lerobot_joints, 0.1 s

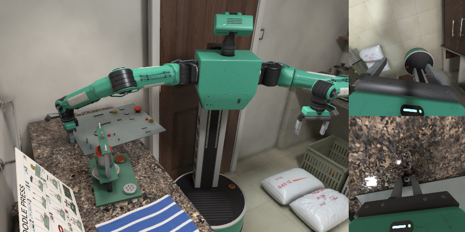R joints 104 41 112 82 73 61 -55, 226 -828 12, 0 0 -100, -88 -47 0, 24. L joints 84 68 -72 126 96 -101 58, 448 317 188, 0 0 -100, 0 -100 0, 110. Torso joints 682. Base. Camera 1448 -392 814, -88 7 -47, 7 100 3
{"right_j1.pos": 104.0, "right_j2.pos": 41.0, "right_j3.pos": 112.1, "right_j4.pos": 82.0, "right_j5.pos": 73.3, "right_j6.pos": 61.0, "right_j7.pos": -54.9, "right_grip.pos": 22, "left_j1.pos": 84.4, "left_j2.pos": 68.1, "left_j3.pos": -72.1, "left_j4.pos": 125.9, "left_j5.pos": 95.8, "left_j6.pos": -101.5, "left_j7.pos": 58.1, "left_grip.pos": 100, "t1.pos": 682.2, "forward.pos": 0.0, "left.pos": 0.0, "turn_left.pos": 0.0}

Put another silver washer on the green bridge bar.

{"right_j1.pos": 104.0, "right_j2.pos": 40.9, "right_j3.pos": 112.2, "right_j4.pos": 82.1, "right_j5.pos": 73.3, "right_j6.pos": 61.0, "right_j7.pos": -54.8, "right_grip.pos": 19, "left_j1.pos": 84.4, "left_j2.pos": 68.1, "left_j3.pos": -72.1, "left_j4.pos": 125.9, "left_j5.pos": 95.8, "left_j6.pos": -101.5, "left_j7.pos": 58.1, "left_grip.pos": 100, "t1.pos": 682.2, "forward.pos": 0.0, "left.pos": 0.0, "turn_left.pos": 0.0}
